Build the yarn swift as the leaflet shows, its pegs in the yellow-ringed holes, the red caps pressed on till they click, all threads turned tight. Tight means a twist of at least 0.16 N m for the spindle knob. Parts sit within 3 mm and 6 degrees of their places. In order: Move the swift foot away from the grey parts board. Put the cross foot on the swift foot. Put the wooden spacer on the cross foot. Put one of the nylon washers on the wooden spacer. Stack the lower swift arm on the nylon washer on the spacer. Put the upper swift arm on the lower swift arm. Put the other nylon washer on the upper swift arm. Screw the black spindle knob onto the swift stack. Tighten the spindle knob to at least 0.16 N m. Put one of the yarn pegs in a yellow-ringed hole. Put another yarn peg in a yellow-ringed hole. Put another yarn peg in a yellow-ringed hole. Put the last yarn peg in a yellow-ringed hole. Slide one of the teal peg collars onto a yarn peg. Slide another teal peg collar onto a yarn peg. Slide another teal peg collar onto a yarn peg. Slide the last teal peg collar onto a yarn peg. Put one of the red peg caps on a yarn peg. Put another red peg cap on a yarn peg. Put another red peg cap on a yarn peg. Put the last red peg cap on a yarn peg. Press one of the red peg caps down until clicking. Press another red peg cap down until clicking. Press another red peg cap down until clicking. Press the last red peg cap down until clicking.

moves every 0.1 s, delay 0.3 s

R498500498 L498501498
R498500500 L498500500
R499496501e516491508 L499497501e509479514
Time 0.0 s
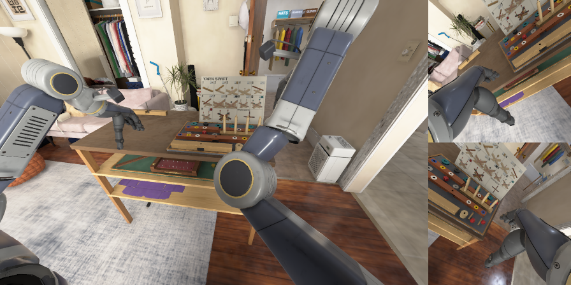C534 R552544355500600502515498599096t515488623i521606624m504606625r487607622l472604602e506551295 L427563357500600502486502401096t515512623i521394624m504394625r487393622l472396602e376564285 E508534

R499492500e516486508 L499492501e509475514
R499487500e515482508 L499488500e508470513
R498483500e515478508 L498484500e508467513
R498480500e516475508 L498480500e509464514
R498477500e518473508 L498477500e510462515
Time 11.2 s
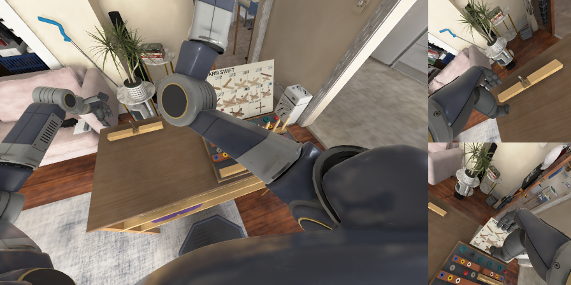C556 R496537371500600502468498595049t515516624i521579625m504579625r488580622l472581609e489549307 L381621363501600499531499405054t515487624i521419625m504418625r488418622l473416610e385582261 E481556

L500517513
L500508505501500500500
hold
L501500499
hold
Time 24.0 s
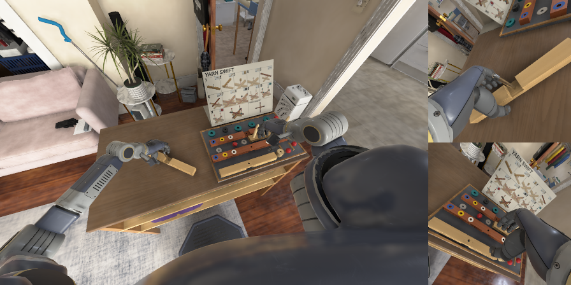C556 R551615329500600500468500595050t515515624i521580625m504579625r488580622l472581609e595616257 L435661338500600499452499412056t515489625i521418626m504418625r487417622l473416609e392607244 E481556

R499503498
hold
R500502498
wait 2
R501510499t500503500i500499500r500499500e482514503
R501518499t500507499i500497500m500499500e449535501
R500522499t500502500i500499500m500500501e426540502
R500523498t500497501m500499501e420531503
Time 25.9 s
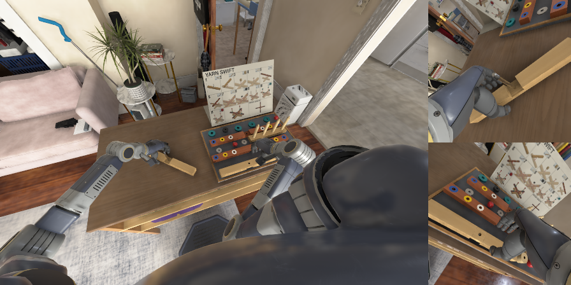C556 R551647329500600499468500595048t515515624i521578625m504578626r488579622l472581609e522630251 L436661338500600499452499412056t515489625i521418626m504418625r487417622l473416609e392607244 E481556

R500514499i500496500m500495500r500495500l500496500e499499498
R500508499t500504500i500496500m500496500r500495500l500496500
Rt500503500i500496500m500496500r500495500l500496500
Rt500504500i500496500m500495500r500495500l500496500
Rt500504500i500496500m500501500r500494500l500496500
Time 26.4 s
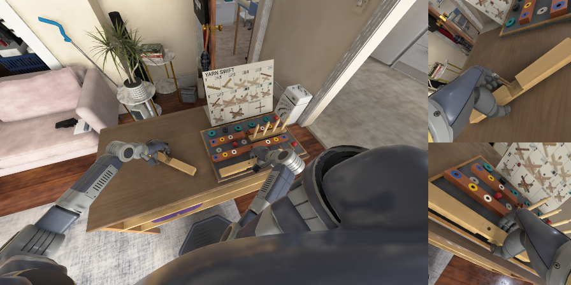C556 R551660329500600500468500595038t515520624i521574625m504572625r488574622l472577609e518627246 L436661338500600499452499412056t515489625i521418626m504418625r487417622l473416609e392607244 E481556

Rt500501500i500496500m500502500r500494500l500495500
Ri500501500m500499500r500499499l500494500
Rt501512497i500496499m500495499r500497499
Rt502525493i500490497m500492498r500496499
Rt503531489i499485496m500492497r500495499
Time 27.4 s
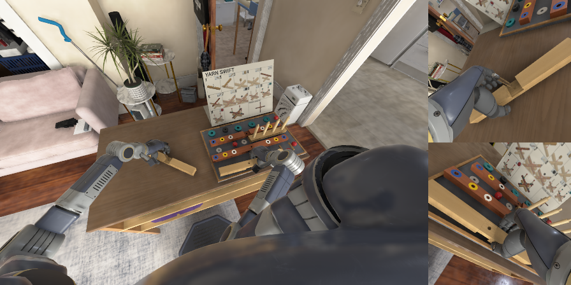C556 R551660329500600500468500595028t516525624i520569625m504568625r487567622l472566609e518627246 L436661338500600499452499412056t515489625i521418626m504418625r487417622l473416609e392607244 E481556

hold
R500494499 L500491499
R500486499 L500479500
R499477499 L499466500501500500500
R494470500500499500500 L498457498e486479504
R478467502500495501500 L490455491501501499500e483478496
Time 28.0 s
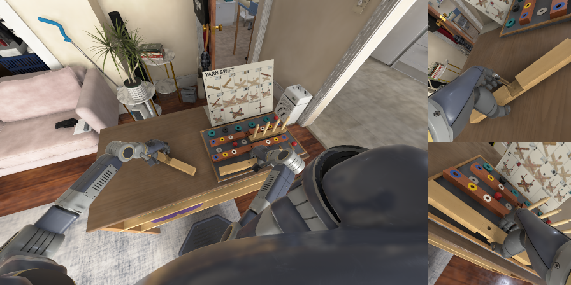C556 R551659329500600500468500595028t516525624i521568625m504568625r487567622l472566609e519628246 L436659338500600499452499412056t515489625i521418626m504418625r487417622l473416609e392607244 E481556

R462469503500490501500 L481459483503501498500e484483482
R450477504500488501500t500530489r501495499 L469468473504501497500
R444486504500487501500 L460476466505501497500
R442493505500486501500 L456482463506501497500
R442496506500485501500 L456483462506501496500e503500449
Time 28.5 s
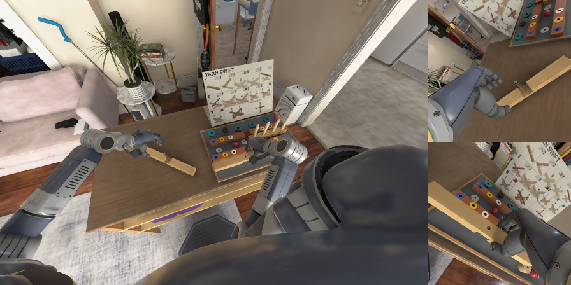C556 R542643330500600500461500592028t517525624i521568625m504568625r487567622l472565609e527631247 L431637334501600503452503413056t515489625i521418626m504418625r487417622l473416609e385599240 E481556

R442498506500486501500 L457483463506501496500e506499454
R442499505500486502500t499529490i499484495 L457484463506501496500e508498460
R443499506499486502500 L457484463505501496500
R442498506500486502500 L456484462505501497500
R441497507500486502500e502476570 L455484462506501497500
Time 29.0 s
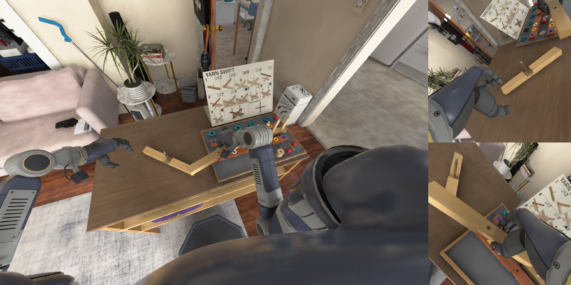C556 R510638334500600499438501579028t517525624i521568625m504568625r488567622l472565609e552634259 L408626316508599514451516414056t515489625i521418626m504418625r487417622l473416609e386601213 E481556

R440496507500486502500e489474564 L455483462506501496500
R440495507500486503500e478474556 L455483462506501496500
R442495507500486503500t498530490m501492498r500495498l501499500 L456484463506501496500
R446496507500487502500 L460485466505501496500e493486494
R452496507500488502500 L465486469504501497500e491483496
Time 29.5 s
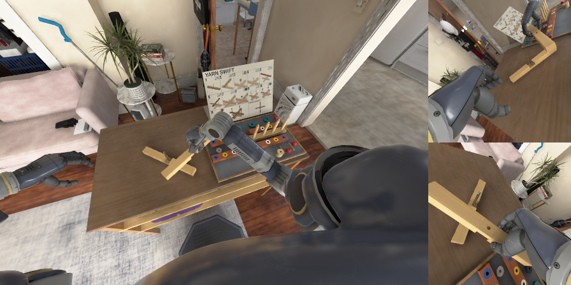C556 R477637337500600498420501559028t517525624i521568625m503568625r488566622l472565609e562624296 L384616296514596526451529418056t515489625i521418626m504418625r487417622l473416609e392601198 E481556

R464496505500491502500 L474489477503501498500e492486498
R477497504500495502500 L484493485502500499500
R490498503500498502500 L493497492
R499498502500499502500 L500500497500500500500
hold
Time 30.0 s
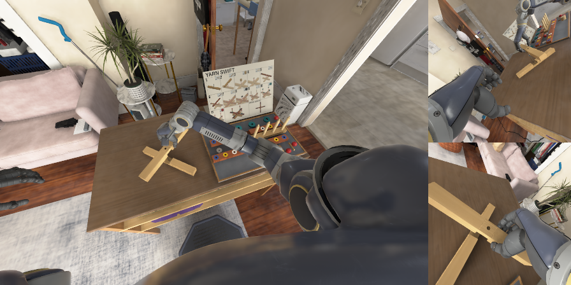C556 R450635340500600497408501539028t516525624i521568625m504568625r487567621l473565609e546612314 L364607279521592534452540422056t515489625i521418626m504418625r487417622l473416609e391595194 E481556

R501500500
R501501499
R501505498501500501500
R501509498502499501500 L501500499
R501510498
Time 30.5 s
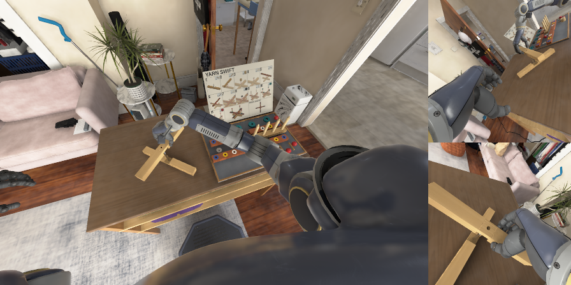C556 R447634341498600497407499537028t516525624i521568625m504568625r487567621l473565609e544611315 L362606277521591535452541423056t515489625i521418626m504418625r487417622l473416609e390595194 E481556

R502510499501499500500t498530489r501496499l499499500
R502509499
R501508500
R501507500
R501506499
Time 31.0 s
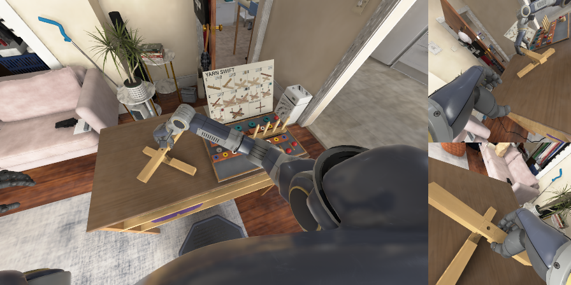C556 R447638341498600499407498536028t516525624i521568625m504568625r487567621l472565609e545613313 L362606277521591535452541422056t515489625i521418626m504418625r487417622l473416609e390595194 E481556

R501504499
hold
hold
hold
R502506499
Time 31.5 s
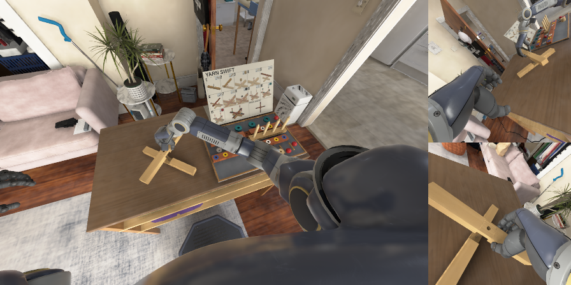C556 R447642341498600499407498536028t516525624i521568625m504568625r488567622l472566609e545614312 L362606277521591535452541422056t515489625i521418626m504418625r487417622l473416609e390595194 E481556

R502513499
R501517499500501500500
R502517500
R501517499
R501517499501500500500e501500499
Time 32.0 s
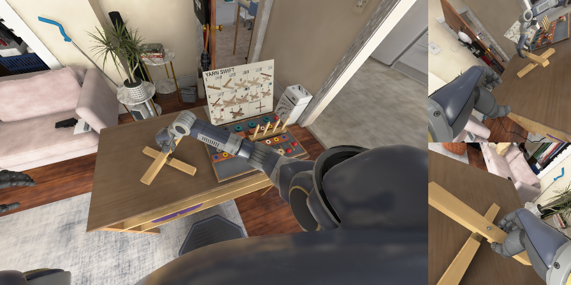C556 R447646341498600499407498536028t516525624i521568625m504568625r488567622l472566609e545615311 L362606277521591535452541422056t515489625i521418626m504418625r487417622l473416609e390595194 E481556

R501516499500500501500
R502513500498500501500
R502511500498500501500
R501509499499500501500
R501506499t497529489l501499500
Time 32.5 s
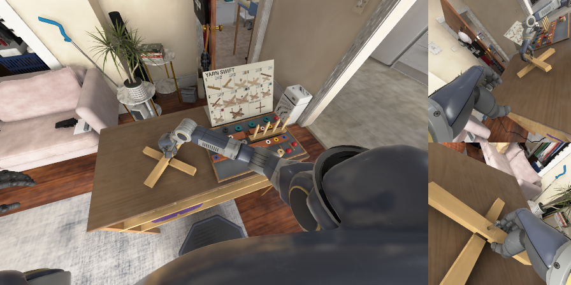C556 R447655341498600499407498536028t516525624i521568625m504568625r488567622l472566609e546618308 L362606277521591535452541422056t515489625i521418626m504418625r487417622l473416609e390595194 E481556

R501503499
hold
R502501499
R503501499
R503502500
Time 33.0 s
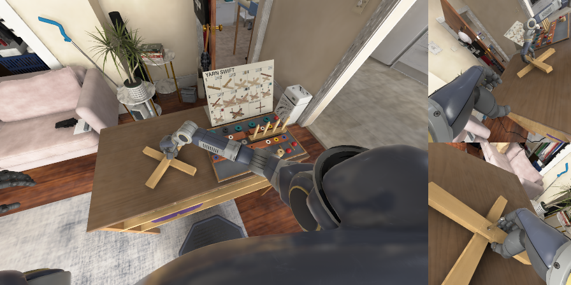C556 R447658341497600498407498536028t515525624i521568625m504568625r488567622l472566609e546619307 L362606277521591535452541422056t515489625i521418626m504418625r487417622l473416609e390595194 E481556

R502502501
R501502501
R500502500
R500503499
R501504499
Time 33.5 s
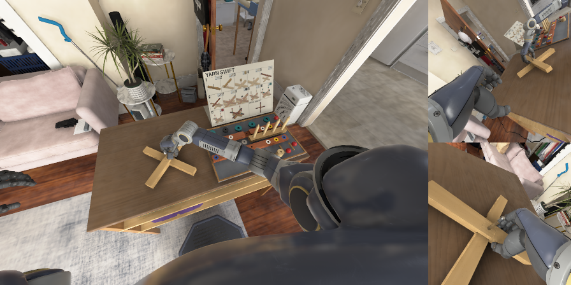C556 R447659341497600498407498536028t515525624i521568625m504568625r488567622l472566609e546619307 L362606278521591535452541422056t515489625i521418626m504418625r487417622l473416609e390595194 E481556

R502504499
hold
Rt499529490m501491497
hold
hold
R502499499
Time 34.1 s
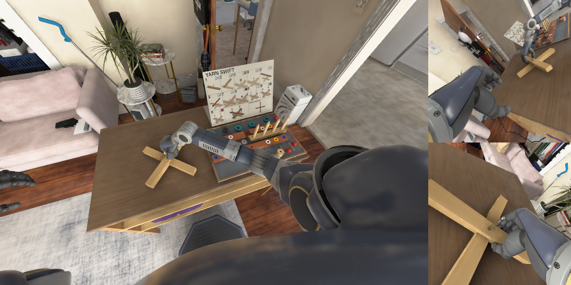C556 R447659341497600498407498537028t515525624i521568625m505568625r488568622l472566609e546619307 L361606278521591535452541422056t515489625i521418626m504418625r487417622l473416609e390595194 E481556

R502495499
hold
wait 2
R501499500
hold
Rt500529490l499498500
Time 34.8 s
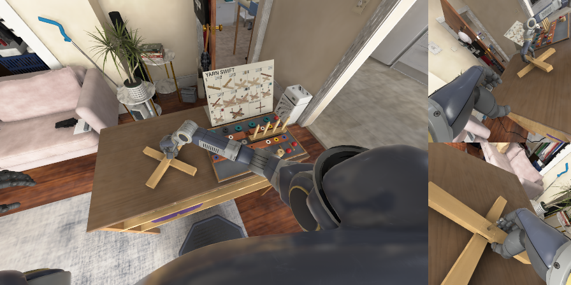C556 R447658341497600498407498536028t515525624i521568625m505568625r488568622l473566609e546619307 L362606277521591535452541422056t515489625i521418626m504418625r487417622l473416609e390595194 E481556

R501499500
hold
Rl500499500
hold
hold
R501499499501501500500
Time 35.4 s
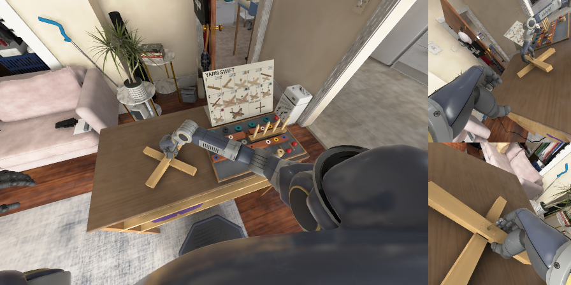C556 R447657341497600498407498536028t515525624i521568625m505568625r488567622l472566609e546618307 L362606277521591535452541422056t515489625i521418626m504418625r487417622l473416609e390595194 E481556

hold
R502501498501501500500
R502503499501501500500
R502503499
hold
R502501500
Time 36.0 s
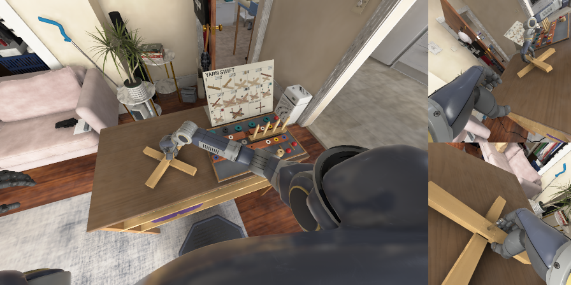C556 R447657341497600500407498538028t515525624i521568625m505568625r488567622l472566609e546619306 L362606277521591535452541422056t515489625i521418626m504418625r487417622l473416609e390595194 E481556

hold
R501501500
R500501500
R500501499t501529490m500491496r500495498
R500501498
R501501498
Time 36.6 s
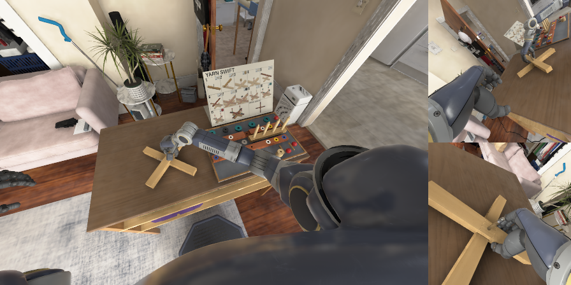C556 R447658341497600500408498538028t515525624i521568625m505568625r488567622l472566609e546619306 L362606277521591535452541422056t515489625i521418626m504418625r487417622l473416609e390595194 E481556

R502501499
R502502499
R502503499
hold
R501501500t500530490r500497499
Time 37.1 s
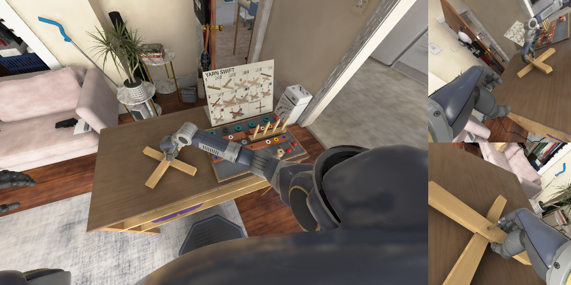C556 R447659341497600500408497538028t516525624i521568625m504568625r487567621l472566609e546619306 L362606277521591535452541422056t515489625i521418626m504418625r487417622l473416609e390595194 E481556

hold
hold
R501504500501500500500t500523493i500488497m500494498r500497500
R501507500t500508498i500496499m500498499r500499500l500499500
R501506499t500499500i500501500m500501500r500501500l500501500
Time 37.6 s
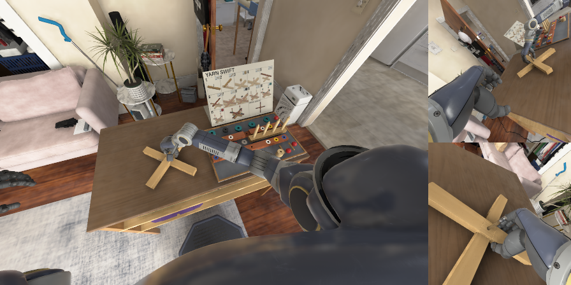C556 R447659341497600500408498538028t516525624i521568625m504568625r487567621l472566609e546619305 L362606277521591535452541422056t515489625i521418626m504418625r487417622l473416609e390595194 E481556

Rt500498500i500502500m500502500r500502500l500502500
Rt500497500i500503500m500503500r500503500l500504500
Rt500497500i500504500m500504500r500504500l500505500
Rt499491500i500510500m500509500r500510500l500514500
Rt499493500l500512500
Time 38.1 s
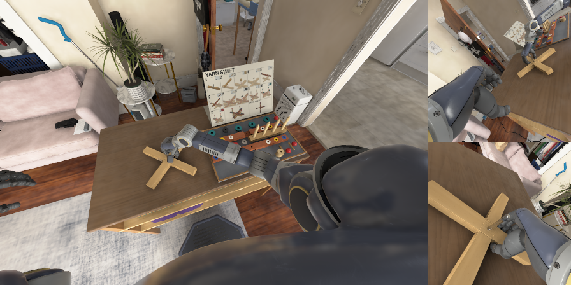C556 R447662341498600501408498538033t516522624i521570625m504569625r487568622l472567610e546620305 L362606277521591535452541422056t515489625i521418626m504418625r487417622l473416609e390595194 E481556

hold
Rt500499500
hold
hold
hold
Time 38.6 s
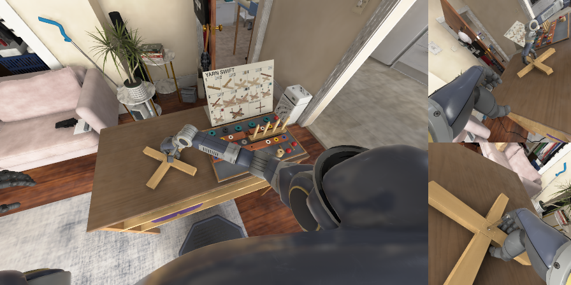C556 R447661341498600501408497538051t515514624i521580625m504579625r487579622l472582610e546620305 L361606278521591535452541422056t515489625i521418626m504418625r487417622l473416609e390595194 E481556

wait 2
R501493499
R501483499
R501470500e499489514
R502461500i500499500e498486518
R502459500e496485518
R501461499e494484517
R501469499
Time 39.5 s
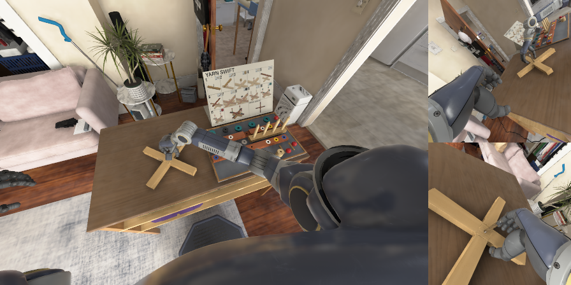C556 R447654340497600501408497538051t515514624i521580625m504579625r487579622l472582610e546618307 L362606278521591535452541422056t515489625i521418626m504418625r487417622l473416609e390595194 E481556

R501480500
R501491500
hold
hold
hold
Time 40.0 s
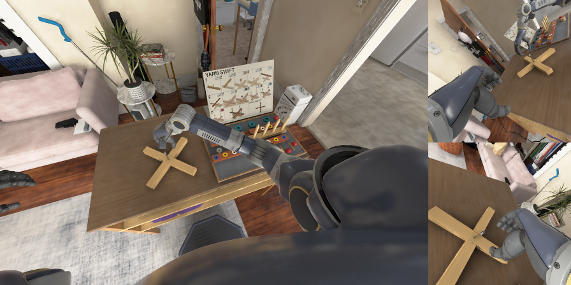C556 R447635341497600501408497538051t515514624i521580625m504579625r487579622l472582610e545612314 L361606278521591535452541422056t515489625i521418626m504418625r487417622l473416609e390595194 E481556

Rt500498501i500504501m500502501r500499500
Rt500490501i501509501m500509501r501488496l501495500
Rt500481500i502519500m501518501r502466477l504474492
Rt500479498i502519499m502522500r502464457l506459472
Rt500485498m502517499r500478456l504468457
Rt500492498i501507498r501495474l502487462
Rl500498481
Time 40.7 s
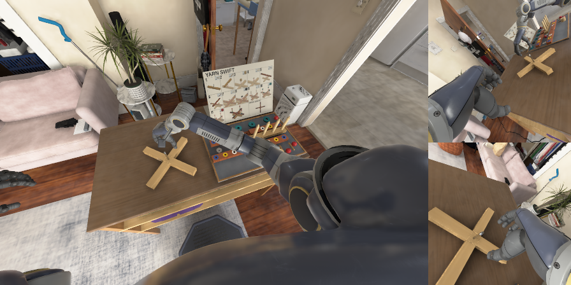C556 R447635341498600501408497538080t515499625i522595626m505593627r490552606l476562605e545612314 L362606277521591535452541422056t515489625i521418626m504418625r487417622l473416609e390595194 E481556

Rr501500498l501500497
R503500499t500508501i500496500m500496500r500500496l500500497
R511501499500502500500t500517501i500489500m500488500
R522503500500503500500t500515501m500488500
R537504501500505500500t500513500i501494499m500488500
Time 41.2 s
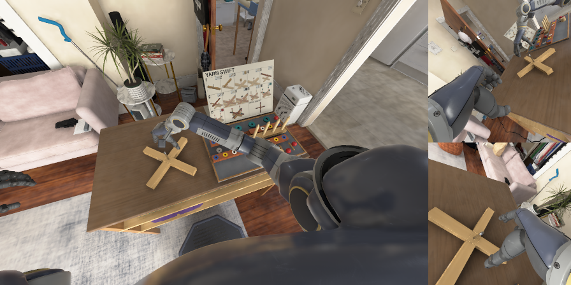C556 R447635341497600501408497538096t515488623i523603625m506606625r490540570l479538563e545612314 L362606277521591535452541422056t515489625i521418626m504418625r487417622l473416609e390595194 E481556

R549505500500507500500t500514500i501491499m500488500
R556506500499508500500t500507500i500489500m500488500e533516474
R560507500499508499500t500505500i500489500m500489500
R562507501500508499500t500503500i500495500m500495500
R562508501500508499500t500499500i500499500m500499500
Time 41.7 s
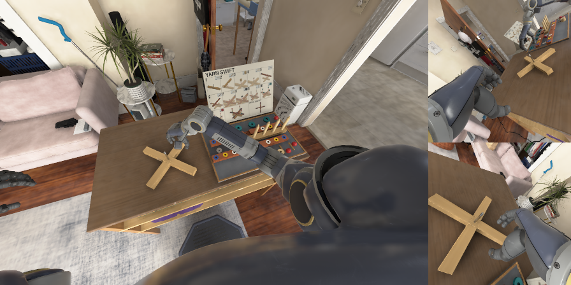C556 R465636341497600501411497546059t515512624i524586625m506586625r490540566l478539559e555619306 L362606277521591535452541422056t515489625i521418626m504418625r487417622l473416609e390595194 E481556

R562508500499509499500t500506499i500497499m500497499r500501499
R562508500499509499500t500502500i500498500m500498500r500501500e506511459
R562508500500508498500t500505500i500497500m500497500r500500499e500508462
R563508500499508498500t500499500i500500501m500501500r500500501
R563508500499508499500m500501500
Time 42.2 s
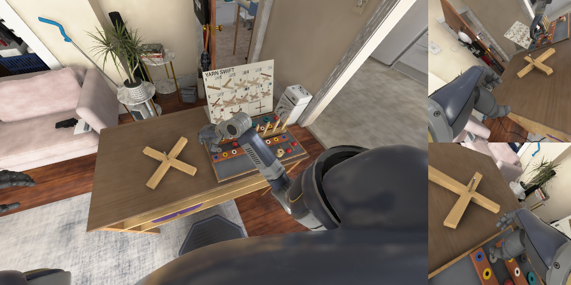C556 R497639341497600501420497560046t515517624i524578625m506577625r490540566l478539559e566629281 L361606278521591535452541422056t515489625i521418626m504418625r487417622l473416609e390595194 E481556

R563508500499508499500t500498500i500501500
R563508500499509499500
R563508500499509499500r500500499
R563508500499508499500e502500501
R563508500500508498500e507499505
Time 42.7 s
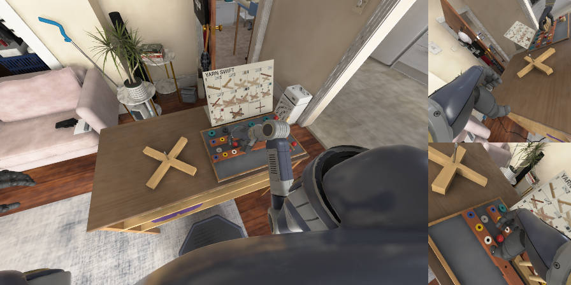C556 R531642342498600500431499572046t515517624i524577626m506577625r490540567l478539559e558634261 L361606278521591535452541422056t515489625i521418626m504418625r487417622l473416609e390595194 E481556

R561508500500508499500e513498507
R561508500499509499500e518498509
R557507500499508499500
R550506500500507500500
R539505500500506500500
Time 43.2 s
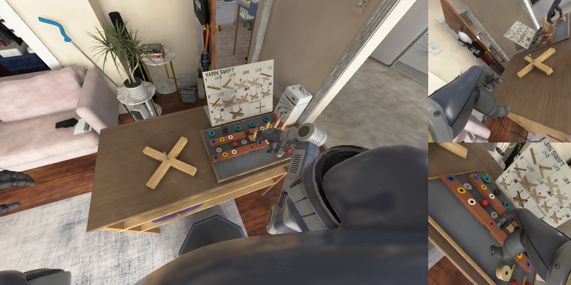C556 R564646342499600500443500583046t515517624i524578626m506577625r490540566l478539559e557634260 L361606278521591535452541422056t515489625i521418626m504418625r487417622l473416609e390595194 E481556

R526503500500504499500e509497507
R513502500
hold
hold
hold
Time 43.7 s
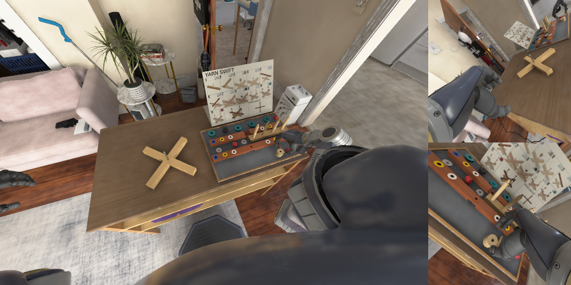C556 R585648342500600499453500588046t515517624i524578626m506577625r490540566l478539559e564632264 L361606278521591535452541422056t515489625i521418626m504418625r487417622l473416609e389595194 E481556

R502508499
R503514499
R502518500
R501520500t500504500i500495500m500496500
R501517499t500505500m500495500
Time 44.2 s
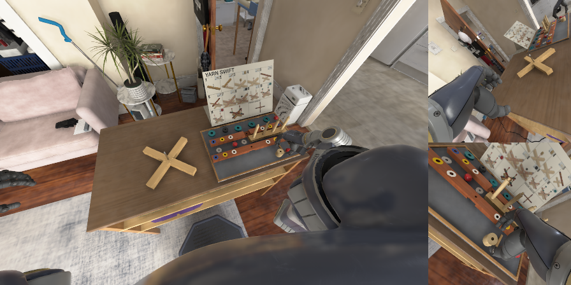C556 R586650342500600499452501588046t515517624i524578626m506577625r490540566l478539559e564632264 L361606278521591535452541422056t515489625i521418626m504418625r487417622l473416609e390595194 E481556

R501512499i500494500m500495500
R501507499t500504500i500494500m500495500
Rt500503500i500494500m500495500
Rt500503500i500494500m500495500
Rt500504500i500494500m500495500
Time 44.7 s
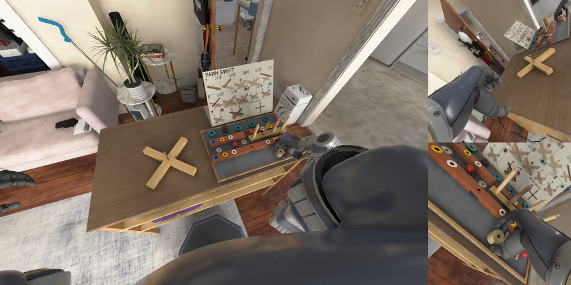C556 R586658342500600499452501588036t515521624i524571626m506572625r490540566l478539559e561633263 L361606278521591535452541422056t515489625i521418626m504418625r487417622l473416609e390595194 E481556

Rt500501500i500494500m500495500
Rt500503499i499498499m500499499
Rt501510498i499497498m500497498r500500498l501501499
Rt501516496i499495498m500495498r500500497l501501497
Rt501516496i499493498m500494498r500500497
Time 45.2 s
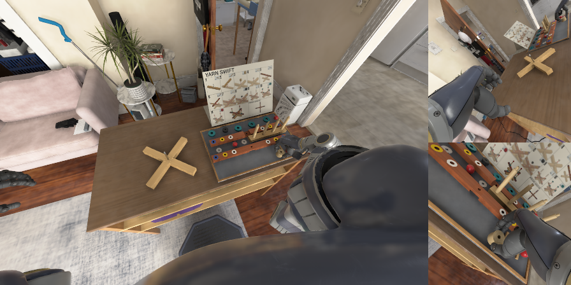C556 R586658342500600499452501588027t515523625i524564626m506566626r490540566l478539559e561633262 L361606278521591535452541422056t515489625i521418626m504418625r487417622l473416609e390595194 E481556

R500495500i499492498m500493498r500500497l501500498
R497487499m500492497r500500497l501500498
R486482498r500500497l500500498
R473481498r500500497l500500498
R459483497
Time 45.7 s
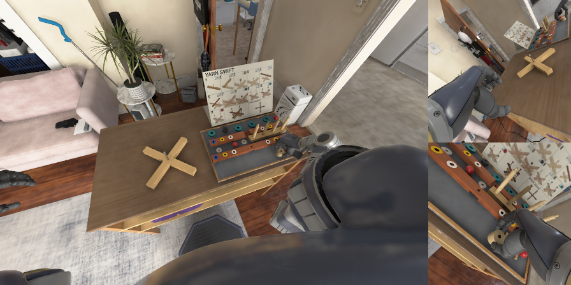C556 R586656343500600499453501588025t515525624i524564625m506566625r490540562l479540556e561633263 L361606278521591535452541422056t515489625i521418626m504418625r487417622l473416609e390595194 E481556

R448486496r500501497l500501498
R443489496
R442491496
R442493496r500501499l500501499
R442493496
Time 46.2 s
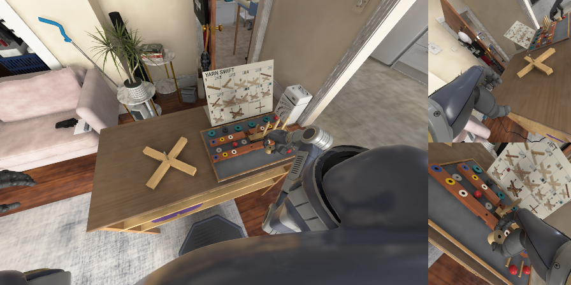C556 R565646341501600499453501588025t515525624i524564625m507566625r490541558l478540553e554634261 L361606278521591535452541422056t515489625i521418626m504418625r487417622l473416609e390595194 E481556

R442493496
R442493496r499501499
R443493496
R443493496
R442494496e535498541
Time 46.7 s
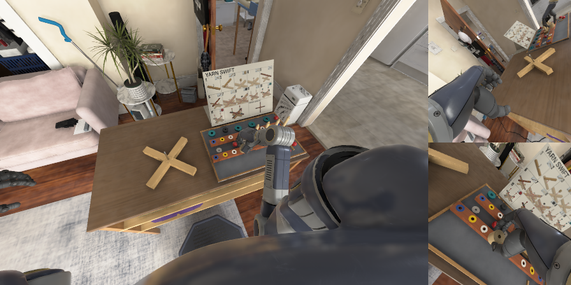C556 R532642340501600499453501588025t515525624i524564625m507566625r490542556l478541551e545634255 L361606278521591535452541422056t515489625i521418626m504418625r487417622l473416609e390595194 E481556

R443494496e535493558
R444494496e522487567 L501500500
R442493496
R442493496
R442492496
